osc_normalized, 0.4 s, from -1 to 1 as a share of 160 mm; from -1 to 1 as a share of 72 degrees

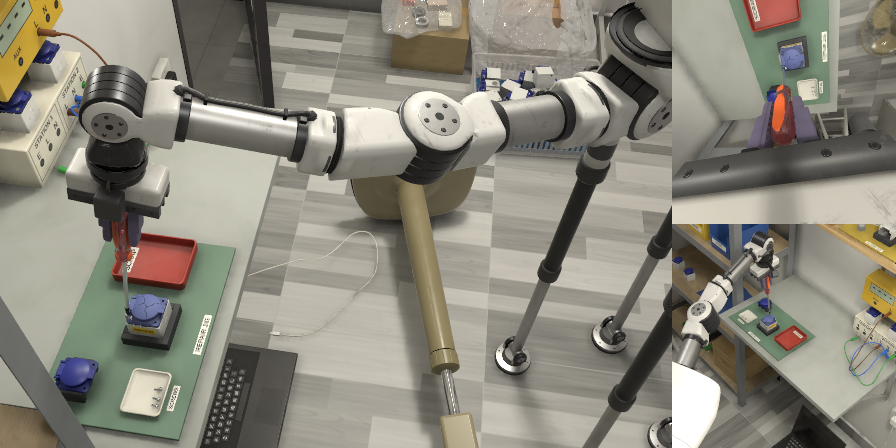R 970 1 262, 17 -2 -99, -89 42 -16, 22. Base. Camera 883 662 1066, -18 -59 -79, -96 29 0

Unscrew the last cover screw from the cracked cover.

[0.004, -0.008, -0.004, 0.107, -0.010, -0.635, 1.00, 0.000, 0.000, 0.000]
